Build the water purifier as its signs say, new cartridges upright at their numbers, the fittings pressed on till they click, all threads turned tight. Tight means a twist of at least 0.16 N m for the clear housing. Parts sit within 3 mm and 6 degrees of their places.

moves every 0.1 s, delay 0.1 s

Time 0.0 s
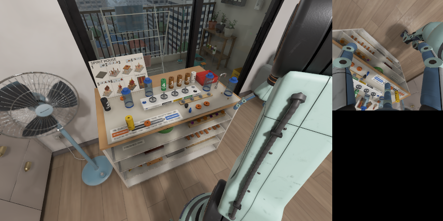C545 R598605351500600500422500437142t500418647i571541647m429541647e549511287

hold
R500497500
R499491501e501490500
R499486501e502483500
R499488502e503483500
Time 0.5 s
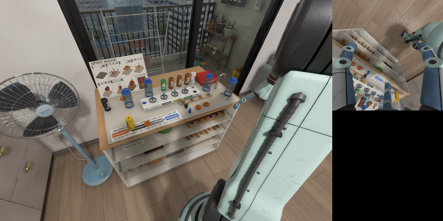C545 R598604352500600500422500437142t500418647i571541647m429541647e549511288

R500497500
hold
R502501497
hold
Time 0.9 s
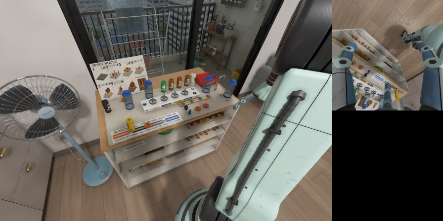C545 R598605352500600499422500437142t500418647i571541647m429541647e549511288

hold
hold
B503497499
B509492498
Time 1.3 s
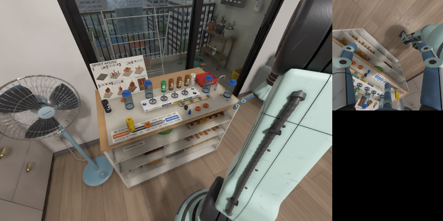C545 R598605352500600500422500437142t500418647i571541647m429541647e550510288

B515486497
B521480496
B526476495
B531472494
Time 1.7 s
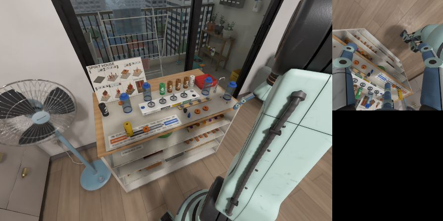C545 R598605352500600500422500437142t500418647i571541647m429541647e549511287

B534468493
B537466492
B538465492
B539464492
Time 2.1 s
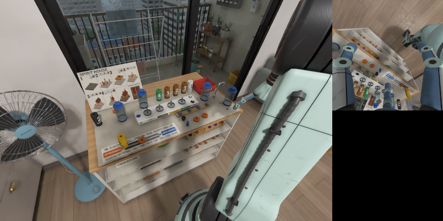C545 R598605352500600500422500437142t500418647i571541647m429541647e549511287

B538464492
B537466492
B534468493
B530472494
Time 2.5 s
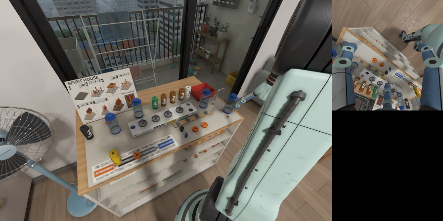C545 R598605351500600499422499437142t500418647i571541647m429541647e550511287

B526476495
B521480495
B516485496
B510491498
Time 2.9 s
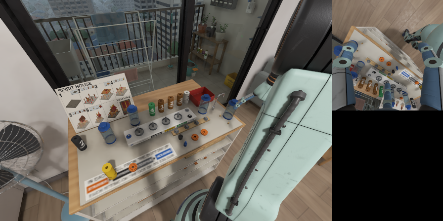C545 R598605351500600499422499437142t500418647i571541647m429541647e549511287

hold
hold
hold
hold
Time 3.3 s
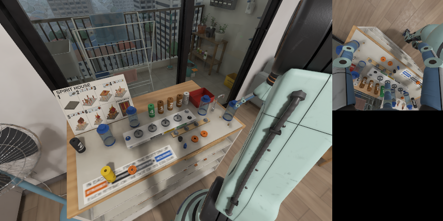C545 R598605352500600500422500437142t500418647i571541647m429541647e550511288

hold
hold
hold
hold
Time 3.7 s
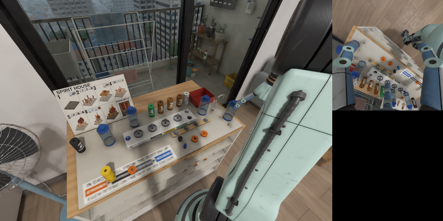C545 R598605352500600499422500437142t500418647i571541647m429541647e550511287

R500512500t500512500i490494500m510494500
R499525501500501500500
R495532504500507500500t500510499i491495499m509495499
R490534507500515500500t500507499i491495499m509495499
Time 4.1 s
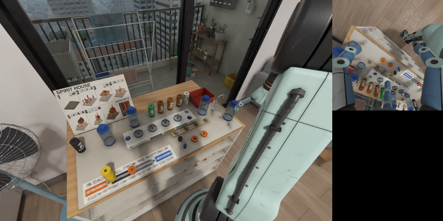C545 R597614352500600499419499441124t500430647i561535647m439535647e551512291

R482537512500525500500t500506500i490495500m510495500
R476539517500533500500t500506500i490494500m510494500
R472541521501540500500t500506500i489494500m511494500
R469541523501544500500t500507500i490494500m510494500
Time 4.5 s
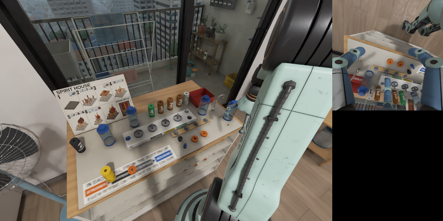C545 R587631359500600499401500484100t500438646i549528647m451528647e553516300

R468542522501546500500t500508500i490494500m510494500
R468542522501547500500t500508500i490494500m510494500
R469540523501546500500t500509500i491495500m509495500
R469540523501545501500t500509500i496497500m504497500
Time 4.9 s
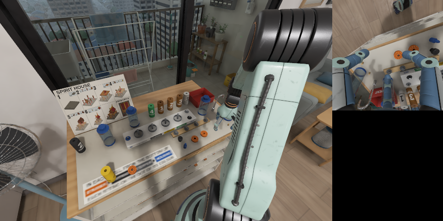C545 R573649369501600500414501551076t500448647i537521647m463521647e551523314

R472539520501540501500t500511500i497498500m503498500
R478536516501532500500t500501500i498499500m502499500
R485533511501523500500t500504499i491495498m509495498
R491528506500514501500t500501500i499499500m501499500
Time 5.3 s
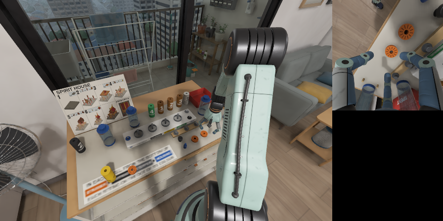C545 R563666376501600500449501586064t500455646i533519646m467519646e549533326

R496522503500507501500t500508499i494496498m506497498
R499516501t500504501i503502501m497502501
R500508500501500500500t500503500i498499500m502499500
Ri504503501m496502501
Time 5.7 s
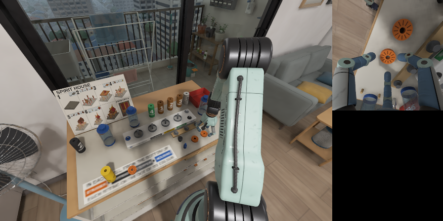C545 R562673377500600500454500589058t500461647i531518646m469518646e549538331

hold
hold
R500508499
R500516499
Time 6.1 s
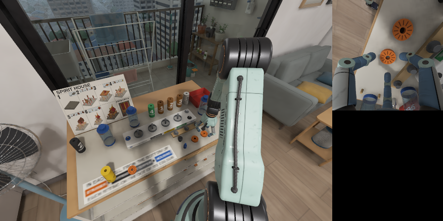C545 R562674376500600500454500589061t500461646i533519646m467519646e549538332

R500517499
R500513500
R500508500
hold
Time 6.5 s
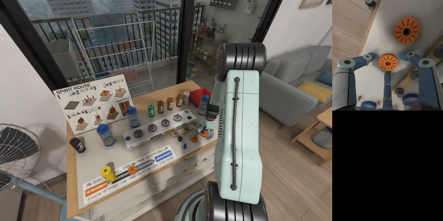C545 R562680376500600500454500589061t500461646i533520646m467519646e550542334

hold
Rt500505500i495497500m505497500
Rt500511500i490494500m510494500
Rt500511500m510494500
Rt500511500i490494500m510495500
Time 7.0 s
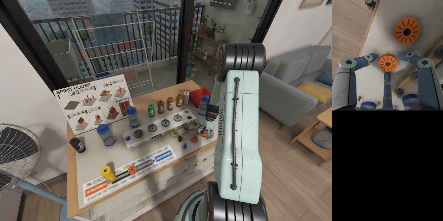C545 R562680376500600500454500589048t500468646i529516647m473515647e550542335

Rt500502500i497498499m504498499
Rt500505498i491495497m508496497
Rt500510495i485492493m514492493
Rt500512495i483491493m515491493
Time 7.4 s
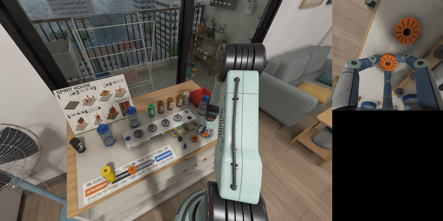C545 R562680376500600500454500589038t500473646i525514646m477513646e550542335

hold
Rt500510496i484491493
R500498500
R500490500
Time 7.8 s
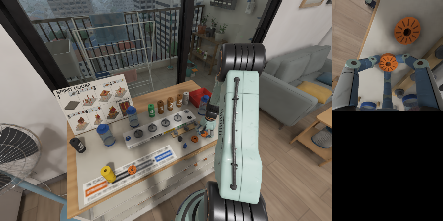C545 R562680376500600500454500589037t500474646i524514646m477512646e550542335

R499481501
R492475504
R484473509
R474473517
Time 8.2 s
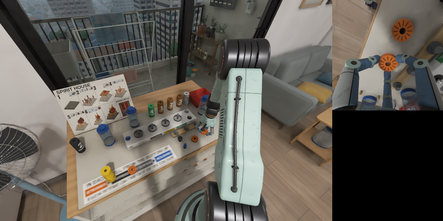C545 R559672377500600500454500589037t500474646i524514646m477512646e547536330

R465472523
R459473527
R455476529
R454480530m515493493
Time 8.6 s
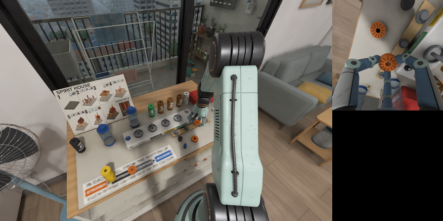C545 R543659387501600500454500589037t500474646i524514646m477512646e538534328

R455484529
R460490526
R467495521
R478500514
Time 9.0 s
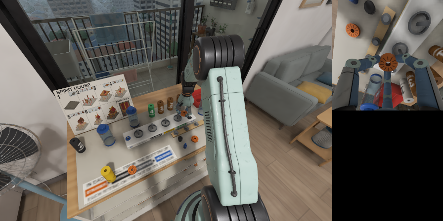C545 R525653399501600500454501589037t500474646i524514646m478512646e530538331

R487504509
R494506504
R498506501
hold
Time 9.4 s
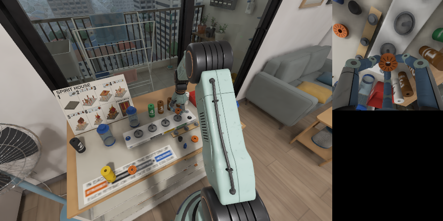C545 R519655402501600500454500589037t500474646i524514646m478512645e528541333

hold
hold
R501505500
R501510500
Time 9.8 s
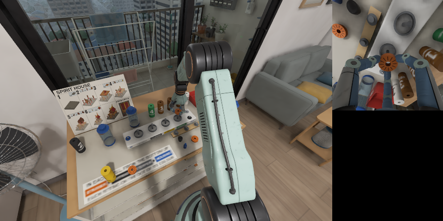C545 R519656402500600500454500589037t500474646i524514646m478512645e528541333

R501513500
R500515500
R500518499i485491493m514494494
R500519500
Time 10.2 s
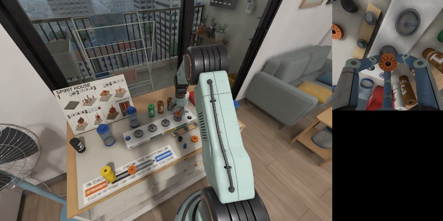C545 R519663402500600500454500589037t500474646i524514646m478513646e528544336

R500517500
R500513500
R500507500
hold
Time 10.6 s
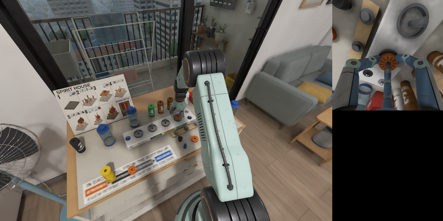C545 R519668402500600500454500589037t500474646i524513646m478513646e528547338

hold
Rt500505498i492495497m507496497
R500499500t500499500i499500500m501500500
R500498500t500498500i502501500m498501500
R500496500t500496500i503502500m497502500
R500488500t500490500i508505500m490506500
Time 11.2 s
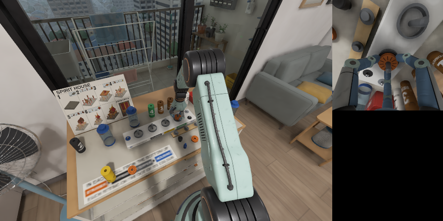C545 R519667402500600500454500589042t500471646i527515646m476514646e528547337

R501480498i508505500
R504478493t500493501i505504501m493504501
R509480487
R515488478i500501500
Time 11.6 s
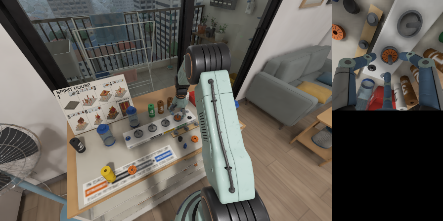C545 R521659399500600501454500589061t500461647i534519647m467519647e529540333

R521495470
R525503464
R527508461
R527512460
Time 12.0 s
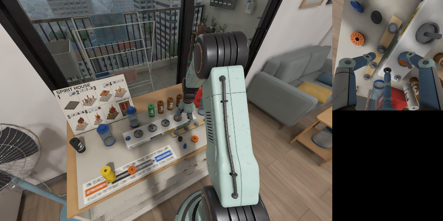C545 R532659384500600501454499589061t500461647i533520646m467519647e534532326

R527515461
R524517465
R520518471
R514517480
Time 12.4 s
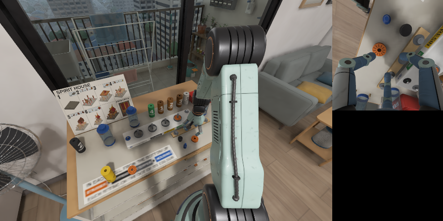C545 R543667369500600501454499589061t500461647i533520646m467519647e539530324

R509516488
R504513494
R501510498
R500505500
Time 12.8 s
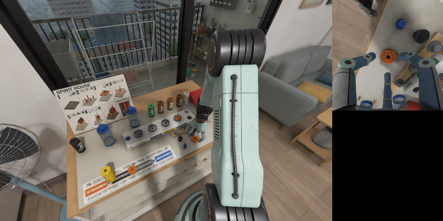C545 R545672366500600500454500589061t500461647i533520646m467519647e540532326

hold
hold
R499509501500507500500
R499517502500513500500
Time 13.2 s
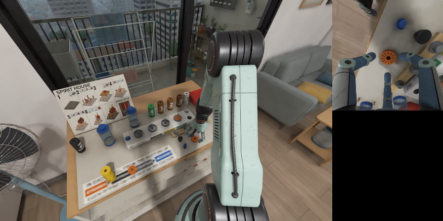C545 R545674366500600500458500591061t500461647i533520646m467519647e540534328

R500517502500510500500
R500514501
R500508499
hold
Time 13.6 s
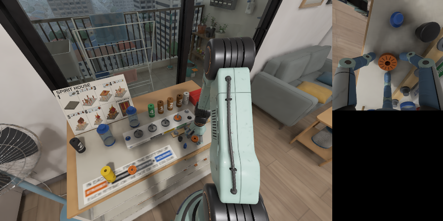C545 R545680366500600500466500594061t500461647i533520646m467519647e540538331

R500501500
Rm499500500
Rt500506500i496497500m505497500
Rt500512500i490494500m510494500
Rt500513500
Rt500512499i490494500m510494499
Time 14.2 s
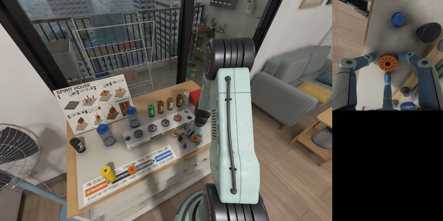C545 R545680366500600500466500594049t500467647i528516646m472516647e540538332

Rt500507498i495497498m506496498
Rt500510496i489494495m511494495
Rt500513494i484491492m516491492
R500500500t500513495m516492493
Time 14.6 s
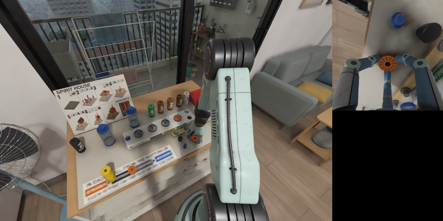C545 R545680366500600500466500594038t500473646i524513646m477513646e540538332

R500497500i485492494
R500489500
R499481501
R492476504
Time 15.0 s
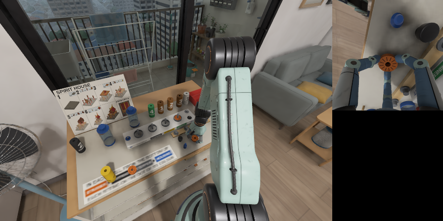C545 R545677366500600500466500594037t500473646i523514646m477513646e540535329

R483474509
R471473516
R461473522
R454474526
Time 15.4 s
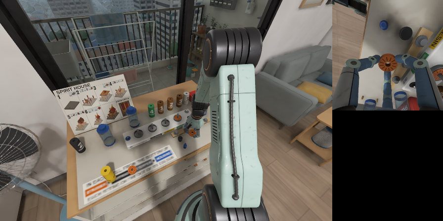C545 R536665371500600500466500594037t500473646i523514646m477513646e533530323

R450476528
R449479528
R450484528500500501500
R455489525
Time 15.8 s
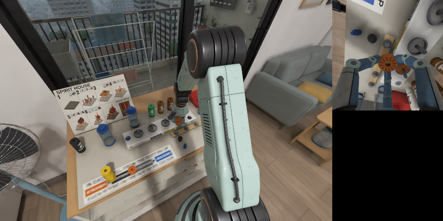C545 R514655383501600500466500594037t500473646i523514646m477513646e524532323

R463495520
R475501514
R485505508
R494506504
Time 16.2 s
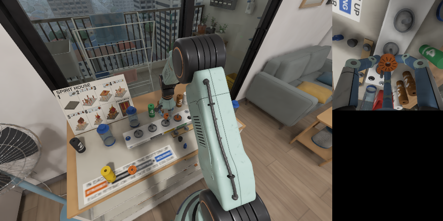C545 R499654390501600500466500594037t500473646i523514646m477513646e519536326

R499505501
hold
R500501500t500511496i484491493m516493494
hold
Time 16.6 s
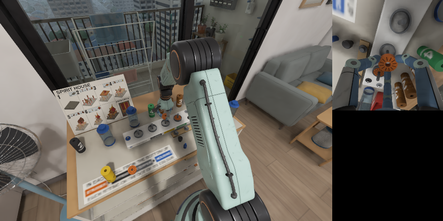C545 R498655391500600500466500594037t500473646i523514646m477513646e518537327

hold
R501504499
R501509499
R501513499
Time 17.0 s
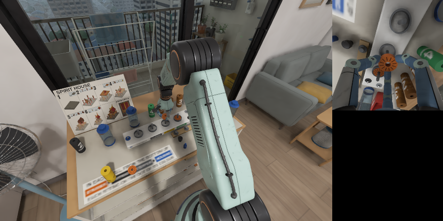C545 R498657390500600500466500594037t500473646i524513646m477513646e518538328

R500516500
R500518500
R500519500
R500516500
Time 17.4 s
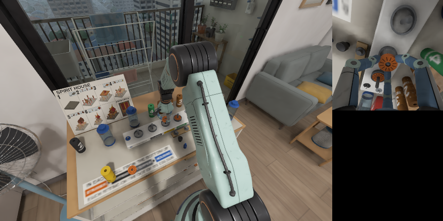C545 R499664390500600500466500594037t500473646i524513646m477513646e517542331

R500512500
R500507499
hold
R500500500
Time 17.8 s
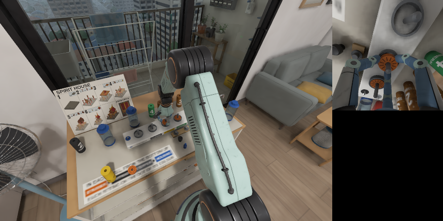C545 R499668390500600500466500594037t500473646i524513646m478513646e517544332

hold
Rt500508497i487494495m512495495
Rt500503499i496498499m504498499
R500499500t500499500i501500500m499501500
R500498500t500497500i503501500m497502500
R500496500t500495500i504502500m496502500
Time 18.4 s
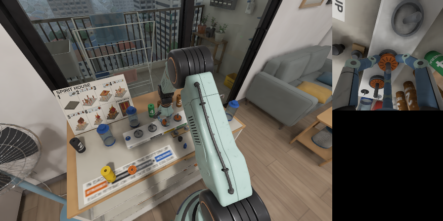C545 R499668390500600500466500594040t500472646i525514646m476514646e517543332

R500490499t500493500i506504500m493504500
R500483499i504503500m495503500
R500480499
R501479499
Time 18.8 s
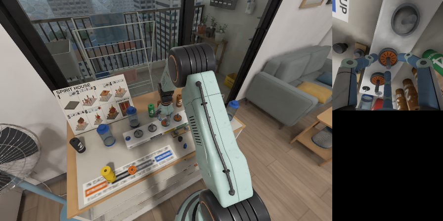C545 R499663390500600500466500594054t500465646i530517646m470517646e518540329

R505482493
R511485486
R518490476
R525496468
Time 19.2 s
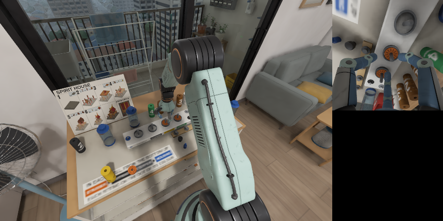C545 R502655386500600500466500594054t500465646i531518646m470518646e521533323

R529501461t500500501
R531505458
R532508457
R533510457
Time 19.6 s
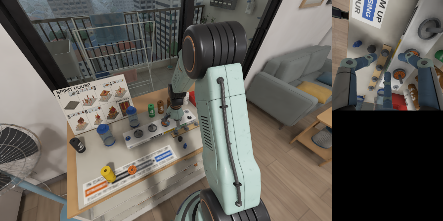C545 R515656369500600501466499594054t500464647i531518646m470518646e527525315

R528511462
R523511469
R516511479
R510511487
